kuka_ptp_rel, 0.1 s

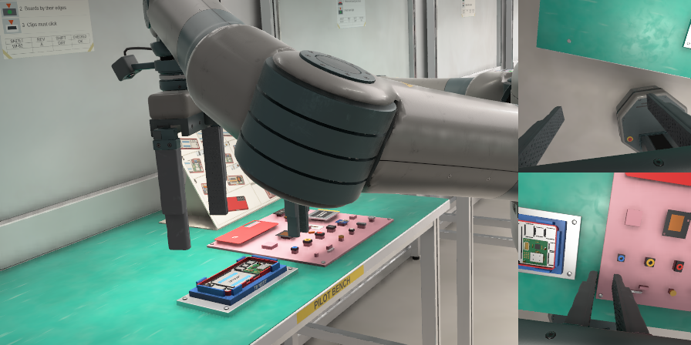R joints 88 45 -84 119 91 -94 93, 528 -209 66, 0 1 -100, -33 -94 -1, 24. L joints 111 55 -85 109 -71 107 -123, 528 321 247, 0 0 -100, 0 -100 0, 128. Torso joints 594. Camera 233 1052 476, 27 -94 -22, -96 -26 -7

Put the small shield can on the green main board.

R: PTP_REL {A1 -0.27, A2 3.38, A3 0.34, A4 1.58, A5 0.11, A6 -0.05, A7 -1.80}
